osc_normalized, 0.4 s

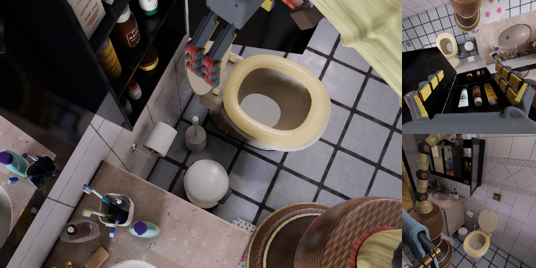R 542 6 1547, 1 1 -100, 0 100 1, 129. Camera 397 268 2135, 16 -20 -97, -78 -63 0

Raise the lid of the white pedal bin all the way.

[-0.075, -0.022, -0.538, 0.019, -0.072, 0.068, -0.12]
